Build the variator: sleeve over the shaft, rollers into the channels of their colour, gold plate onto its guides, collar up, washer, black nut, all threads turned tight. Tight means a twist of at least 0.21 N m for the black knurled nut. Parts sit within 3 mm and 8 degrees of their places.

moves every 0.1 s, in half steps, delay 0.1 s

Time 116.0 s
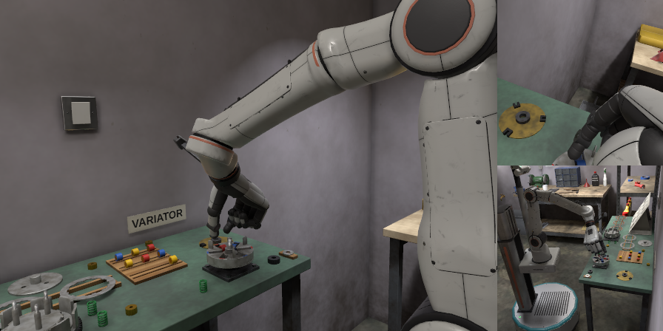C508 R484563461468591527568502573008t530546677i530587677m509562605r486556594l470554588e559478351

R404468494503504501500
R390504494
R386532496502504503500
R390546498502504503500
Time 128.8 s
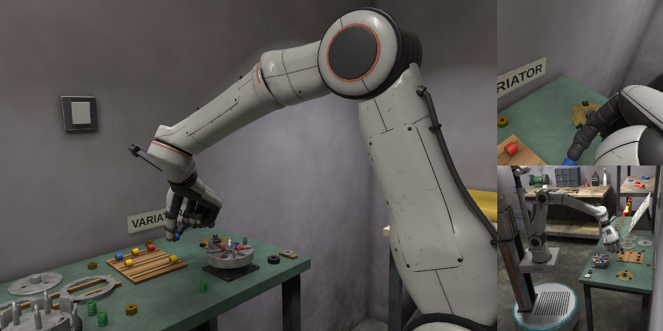C508 R460569468466593513539501592000t531552678i531584676m509562605r486556594l470554588e547481362

R563472479496448490500
R560478479497452492500
R557482478499456491500
R555488479499458491500
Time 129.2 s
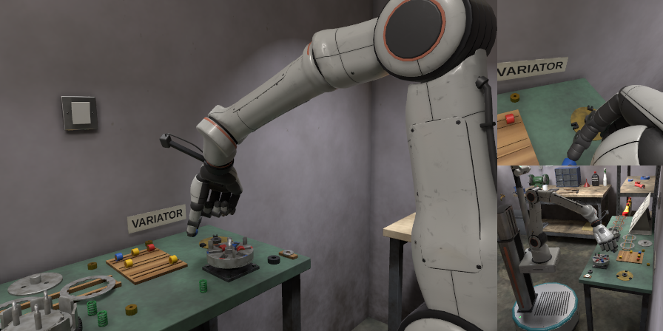C508 R473564463471596500503501600000t531552678i531584676m509562605r486556594l470554588e559478353

R559494477499460491500
R557502478500464493500
R541516483501472494500
R526528488502480496500
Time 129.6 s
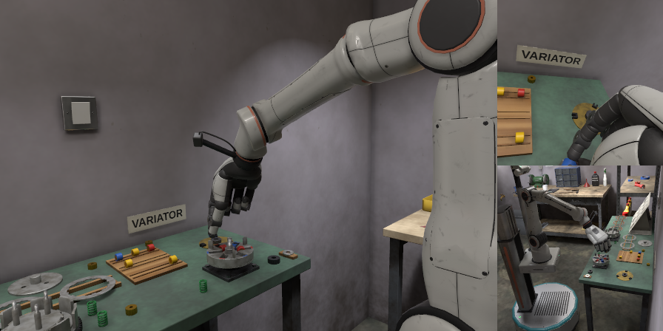C508 R485565458477597494476500597000t531552678i531584676m509562605r486556594l470554588e565477347

R513522494501490497500
hold
hold
hold
R500506500497496499500
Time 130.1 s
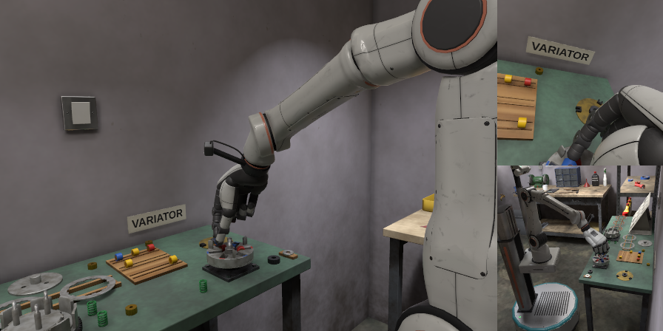C508 R486568458478597494472500596000t531552678i531584676m509562605r486556594l470554588e565477346

R498514501494494499500
R499518503
R500516500498498501500
R502512499
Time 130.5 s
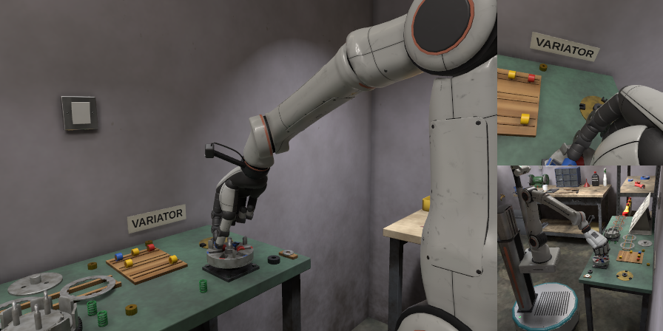C508 R486571458479597490469503595000t531552678i531584676m509562605r486556594l470554588e563478349

R502506499500500500500
R502502499
hold
hold
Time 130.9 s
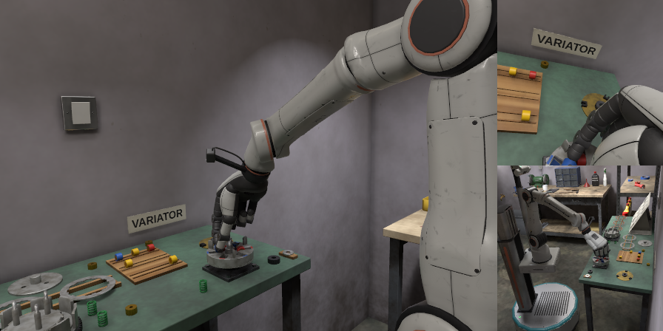C508 R486572458479597490469503595000t531552678i531584676m509562605r486556594l470554588e563478349

Rt503498499i500502500
Rt505498499i499502500
Rt506498499i499502500
Rt504497500i499502500
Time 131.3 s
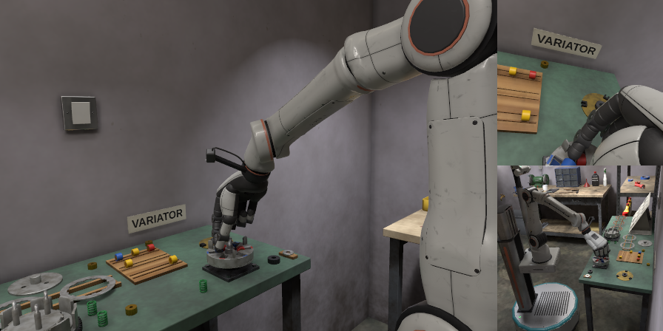C508 R486572458479597490469503595002t534551677i530586676m509562605r486556594l470554588e563478349

Rt497496500i500503501
Rt494496500i500500501
Rt494497500i500498500
Ri500498500
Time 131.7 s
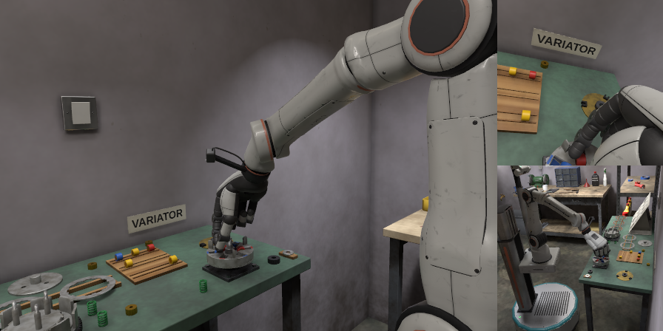C508 R486572458479597490469503595007t532547677i530588677m509562605r486556594l470554588e563478349

hold
hold
R502474492500504500500t499500500
R499448484499510503500
R481442474500520504500
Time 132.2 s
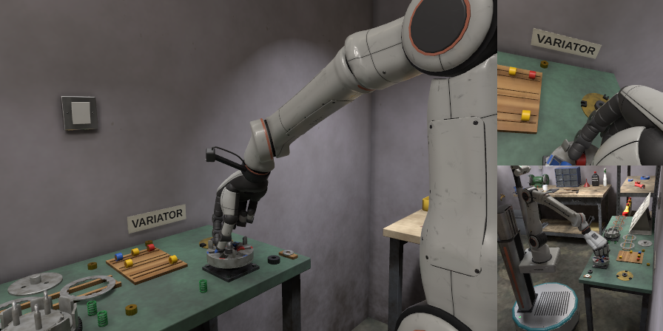C508 R486569457478597491471503596007t530546677i530587677m509562605r486556594l470554588e565477346

R463458467499530506500
R447476484499536506500
R438492513500538507500
R430506532500542507500
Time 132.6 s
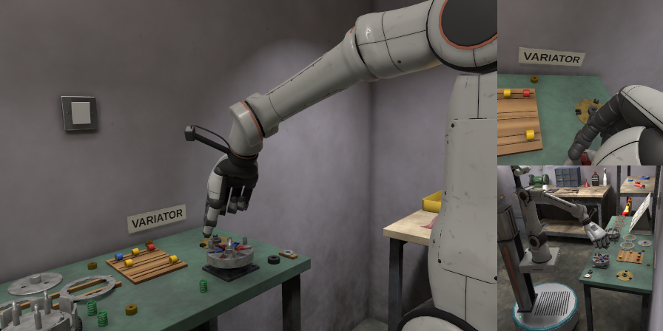C508 R477561453472596496494502600007t530546677i530586677m509562605r486556594l470554588e565477347

R430512539501546509500
R430514542502548511500
R431516544505550511500
R430520546506550510500
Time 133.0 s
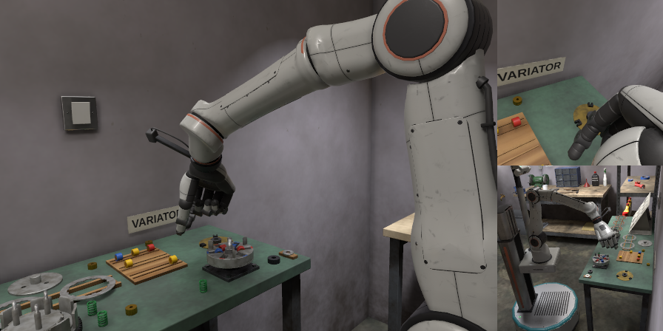C508 R461563463466594508529503596007t530546677i530586677m509562605r486556594l470554588e550480359

R430524546506548510500
R433532547507544507500
R436538548507540507500
R445542544506534506500
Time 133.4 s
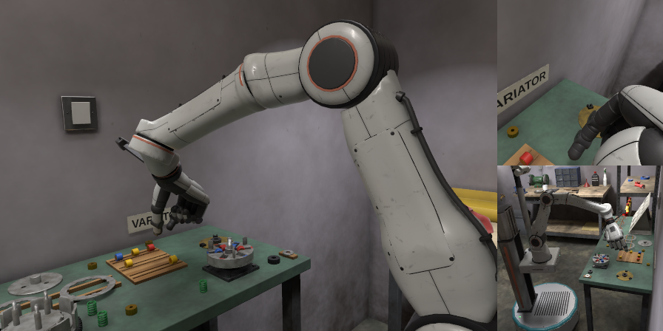C508 R448568473465591522558502582007t530546677i530586677m509562605r486556594l470554588e535486369

R460540534505524504500
R478530521505514504500
hold
R500500500
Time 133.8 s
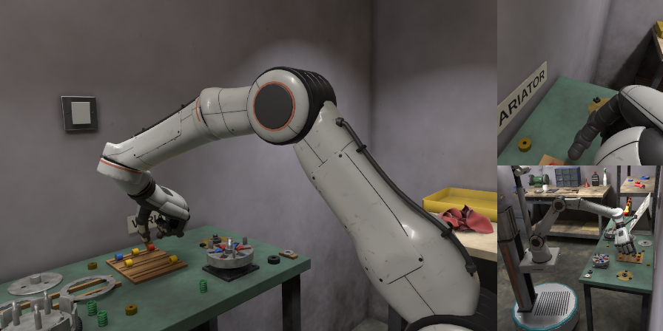C508 R438577481468589532573502568007t530546677i530586677m509562605r486556594l470554588e520497377

hold
hold
R499508506
R493518511500498500500
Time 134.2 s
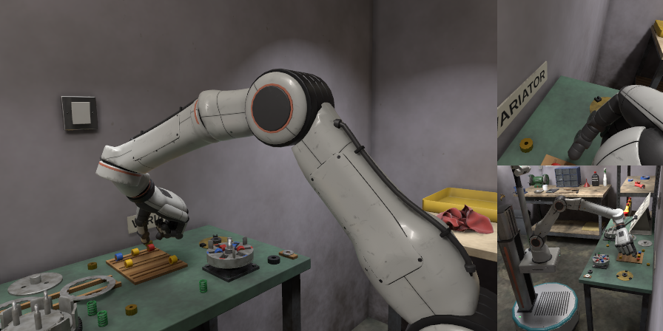C508 R438577481468589532573502569007t530546677i530586677m509562605r486556594l470554588e520497378

R491524515
R491520513
R494516509
R496510505
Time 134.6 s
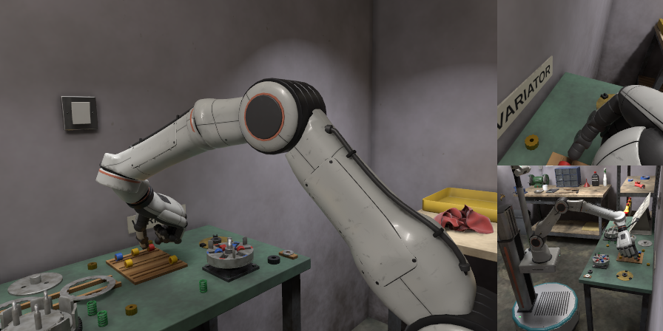C508 R436582484468589532572502569007t530546677i530586677m509562605r486556594l470554588e517500380

R499504503
hold
hold
hold
hold
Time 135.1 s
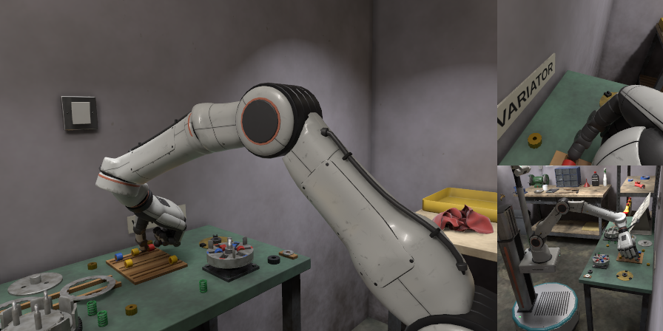C508 R435583485467589532572501569007t530546677i530586677m509562605r486556594l470554588e517501381

Rt499503501i501495499
hold
Rt499504500i500495498
Rt500507499i500495498
Rt502509498i500495498
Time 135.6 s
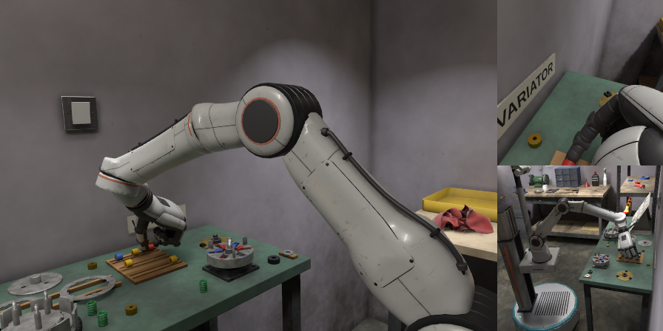C508 R435583485467589532572501569002t529549678i530582675m509562605r486556594l470554588e517501381

Rt502509498
Rt502509498
Rt502509498
Rt502509498
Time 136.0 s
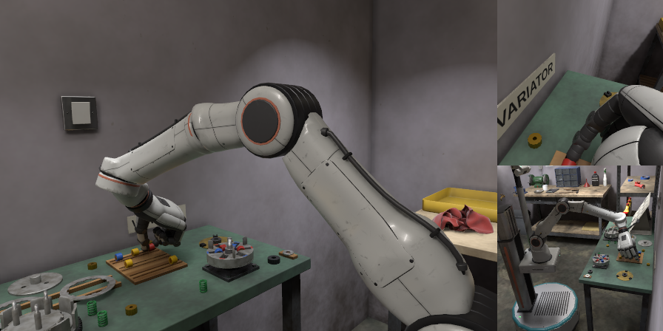C508 R435583485467589532572501569000t530551678i531583676m509562605r486556594l470554588e517501381

Rt502509498
hold
hold
R510474496499492498500
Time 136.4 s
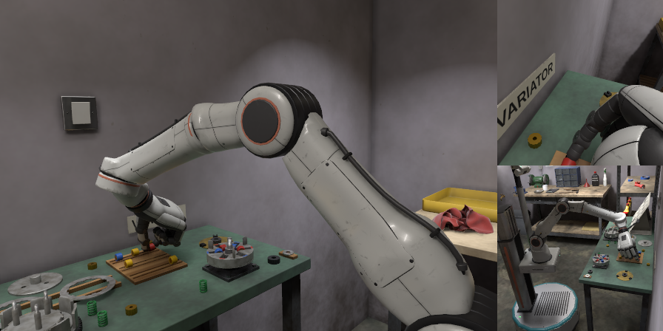C508 R435583485467589532572501569000t530552678i531583676m509562605r486556594l470554588e517501381

R521450492497480499500
R538438485496466498500
R552446477497454495500
R555454475497446495500
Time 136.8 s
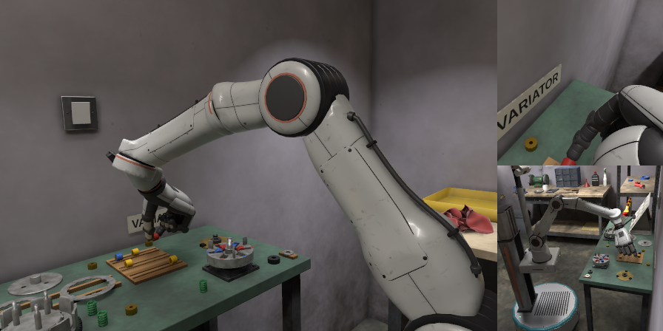C508 R442572481463590522553501585000t530552678i531584676m509562605r486556594l470554588e530490374

R555458475497442495500
R550466478497446495500
R545472481497452495500
R539476483497456495500
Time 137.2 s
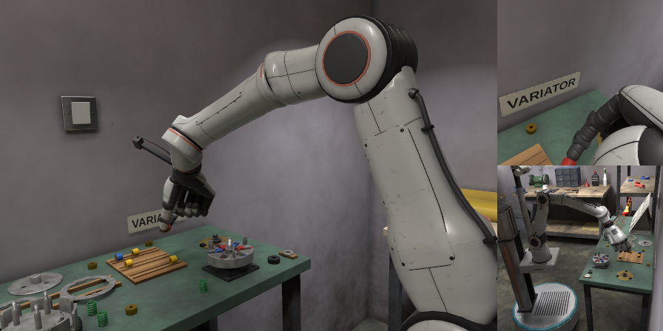C508 R453565475462592505515501599000t530552678i531584676m509562605r486556594l470554588e546482367

R535478485498458494500
R533480484500458496500
R533482484498460497500
R533484484500460496500
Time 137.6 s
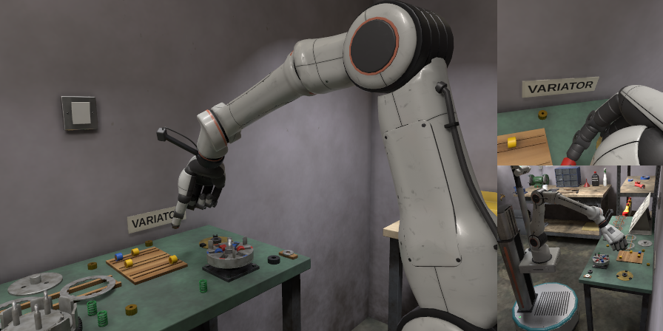C508 R460561471467594493484501599000t530552678i531584676m509562605r486556594l470554588e552480363

R533484484501460497500
R532484483501458497500
R536484482500456496500
R538486481501454494500
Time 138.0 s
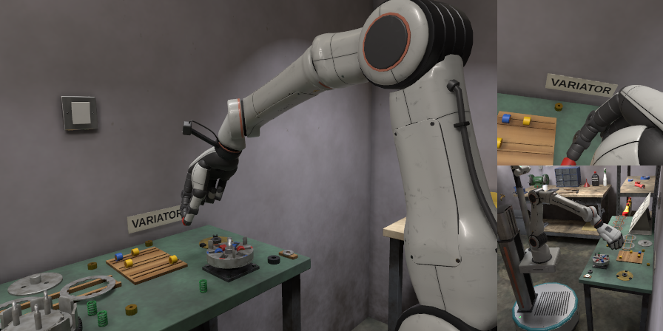C508 R468558467474595485454501589000t530552678i531584676m509562605r486556594l470554588e556480362

R542488476502450496500
R544490472502448496500
R552494470502444496500
R555502468502442496500
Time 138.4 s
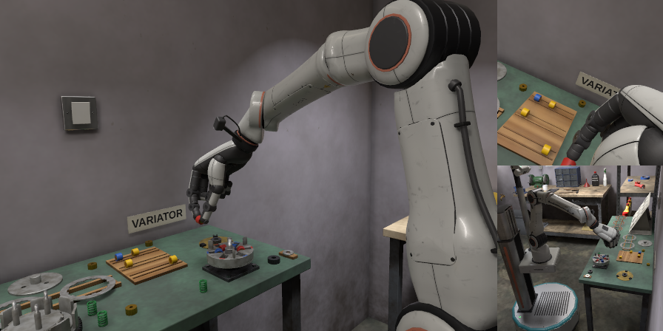C508 R478556462484597481423500564000t530552678i531584676m509562605r486556594l470554588e558480363

R554520469502444496500
R548538472502446496500
R534550479501456497500
R514550489499470498500
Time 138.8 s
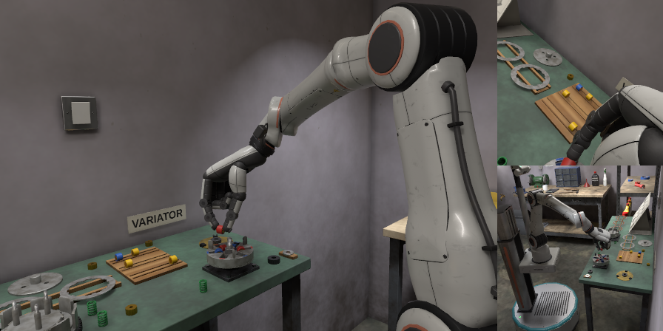C508 R489563456494598481405500531000t530552678i531584676m509562605r486556594l470554588e558480367

R504536495499484498500
R501514497
hold
R501498497499500498500
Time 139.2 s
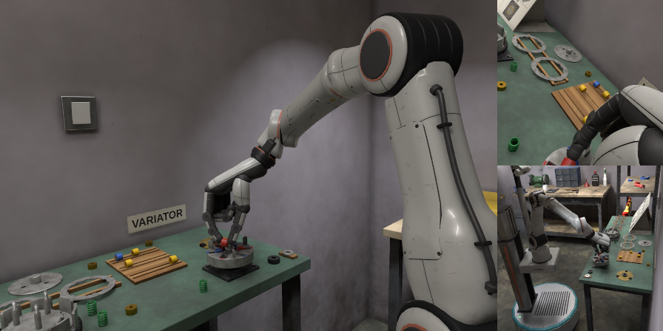C508 R489568456496598481403500524000t530552678i531584676m509562605r486556594l470554588e557481371

hold
hold
R502504499
R502512499499498498500
